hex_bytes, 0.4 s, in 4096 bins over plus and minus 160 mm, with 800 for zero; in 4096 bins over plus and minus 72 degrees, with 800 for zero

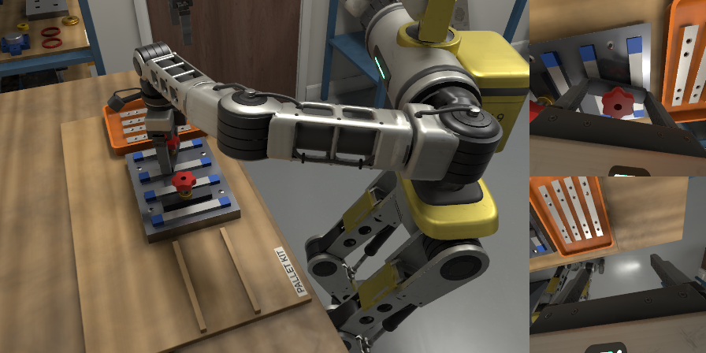R -200 471 1060, 0 100 0, -37 0 93, 110. L -199 607 760, 0 100 0, 0 0 100, 96. Base. Camera 1520, 0 67 75, 100 0 0

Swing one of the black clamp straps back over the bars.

8008008008008008000018098038278008025F807C800800800
